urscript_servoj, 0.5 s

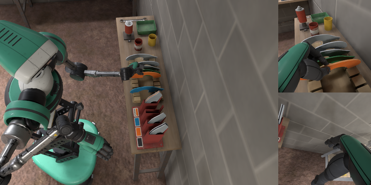R joints 32 108 9 126 99 -84 48, 368 -331 1249, 0 0 -100, 98 -21 0, 96, tips 15 -12 123, 21 106 124, 4 106 125, -13 107 122, -28 104 102. L joints 22 8 -14 102 -36 -102 110, 539 301 926, 53 11 -84, 17 -98 -2, 0, tips 15 -40 124, 17 -54 126, 6 -43 69, -10 -40 61, -21 -40 55. Torso joints 302. Base. Camera 524 -739 2384, 0 52 -85, 100 5 4
servoj([0.5616, 1.8827, 0.1551, 2.1956, 1.7255, -1.4718, 0.8307]) # right
rq_move(0) # right
set_thumb([0.015, -0.012, 0.123]) # right
set_index([0.021, 0.106, 0.124]) # right
set_middle([0.004, 0.106, 0.125]) # right
set_ring([-0.013, 0.107, 0.122]) # right
set_little([-0.028, 0.104, 0.102]) # right
servoj([0.3842, 0.1438, -0.2374, 1.7737, -0.6326, -1.7735, 1.9220]) # left
rq_move(255) # left
set_thumb([0.015, -0.040, 0.124]) # left
set_index([0.017, -0.054, 0.126]) # left
set_middle([0.006, -0.043, 0.069]) # left
set_ring([-0.010, -0.040, 0.061]) # left
set_little([-0.021, -0.040, 0.055]) # left
set_torso([0.302])
set_base([0.000, 0.000, 0.0000])

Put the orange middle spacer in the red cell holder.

servoj([0.5627, 1.8819, 0.1539, 2.1960, 1.7249, -1.4722, 0.8307]) # right
servoj([0.4313, 0.2322, -0.4726, 2.0337, -0.7095, -1.8619, 1.5523]) # left
rq_move(254) # left
set_thumb([0.016, -0.049, 0.121]) # left
set_index([0.018, -0.045, 0.123]) # left
set_middle([0.006, -0.043, 0.065]) # left
set_ring([-0.010, -0.041, 0.058]) # left
set_little([-0.021, -0.041, 0.052]) # left
set_base([0.000, 0.000, -0.0001])
